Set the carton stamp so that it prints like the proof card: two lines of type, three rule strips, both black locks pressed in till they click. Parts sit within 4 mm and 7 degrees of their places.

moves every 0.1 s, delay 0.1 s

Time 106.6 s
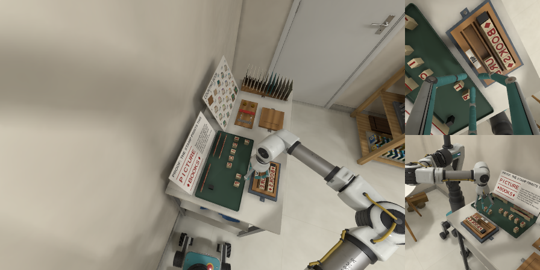C557 R562718327500600499502499400033t500477700i519511699m479512700e622633264

R478500503498563499500
R478501503498563499500
R478501503497562499500
R480502504497557498500e486494513
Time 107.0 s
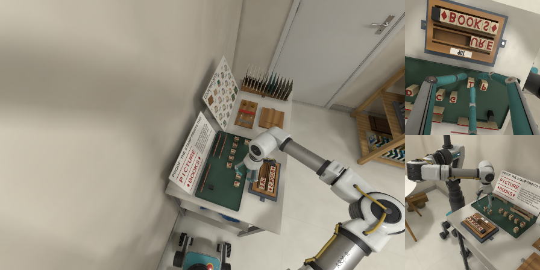C557 R554718329499600497433497426033t500477700i519511699m479512700e617630269

R483503503498549498500e488494511
R488508501499534498500e492499508
R493512500499520500500e497504505
R497510500500509500500
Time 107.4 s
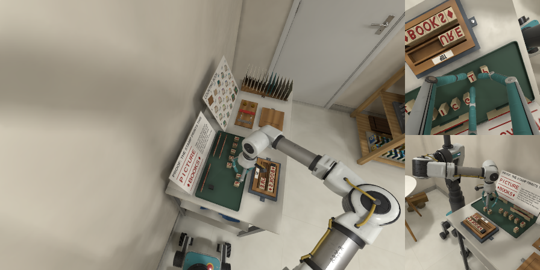C557 R549720330499600495403497478033t500477700i519511699m479512700e612628273

hold
hold
hold
hold
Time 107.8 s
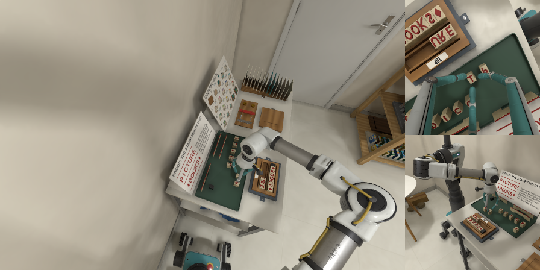C557 R548723330498600495401497485033t500477700i519511699m479512700e612629275

R499504499500498500500
R499509499499496500500
R499512499499496500500
R499509499
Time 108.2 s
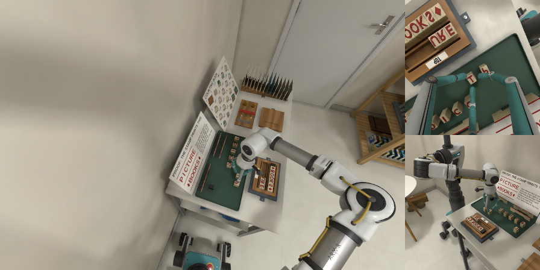C557 R548725330498600494401497484033t500477700i519511699m479512700e612630275

R499505499
hold
R499500499
hold
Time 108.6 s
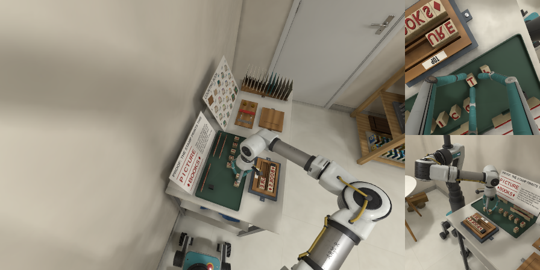C557 R548728330498600494402497481033t500477700i519511699m479512700e612631276

hold
Rt500507500i495497500m505497500
Rt500512500i491495500m510494500
Rt500504499i495497499m505497499
Rt500502498i498499498m505495497
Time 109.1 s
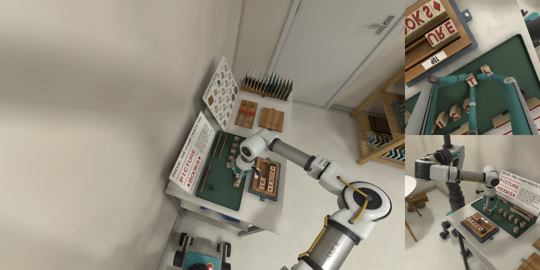C557 R548728330498600494402497481025t500482700i515509699m482512701e612631275

hold
hold
R499494499m502495499
R499485499
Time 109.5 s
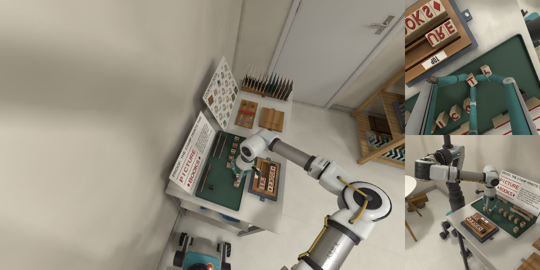C557 R548728330498600494402497482024t500480699i513507698m484512699e612631275

R499473499501499500500
R500463499501496500500
R503463500501488501500
R508473500501475502500
